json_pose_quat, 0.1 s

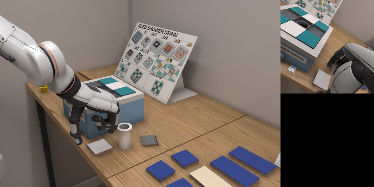R 210 -377 57, 8 5 -100, 55 -84 0, 56, tips 21 14 177, 21 119 178, 9 62 105, -14 57 94, -31 56 84. Base. Camera -471 -483 492, 91 -4 -41, -3 -100 1
{"arm": {"position": [0.210, -0.377, 0.057], "rotation": [0.013, -0.957, -0.286, -0.048], "gripper": 0.056, "thumb": [0.021, 0.014, 0.177], "index": [0.021, 0.119, 0.178], "middle": [0.009, 0.062, 0.105], "ring": [-0.014, 0.057, 0.094], "little": [-0.031, 0.056, 0.084]}, "base": [0.000, 0.000, 0.000]}

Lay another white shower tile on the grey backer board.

{"arm": {"position": [0.210, -0.377, 0.058], "rotation": [0.011, -0.957, -0.286, -0.048], "gripper": 0.055, "thumb": [0.022, 0.014, 0.177], "index": [0.021, 0.120, 0.178], "little": [-0.030, 0.056, 0.083]}}
